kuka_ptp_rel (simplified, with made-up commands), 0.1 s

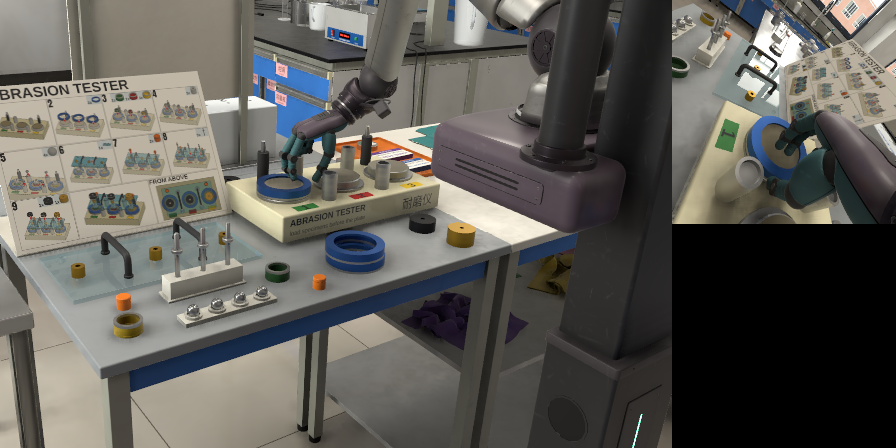R joints -1 66 -14 84 -99 -61 37, 578 73 100, 5 18 -98, 25 95 19, 35, tips 15 22 124, 24 72 126, 7 72 126, -10 42 57, -22 40 52. Torso joints 869. Base. Camera -577 876 584, 73 -56 -39, -59 -81 6

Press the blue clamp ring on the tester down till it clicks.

PTP_REL {A1 -2.74, A2 -0.45, A3 -1.00, A4 -0.34, A5 -1.15, A6 2.12, A7 2.99}
GRIP(73.8)
SET_ring({ring_x 0.1, ring_y -1.2, ring_z -0.6})
SET_little({little_x -0.9, little_y -0.2, little_z -0.9})
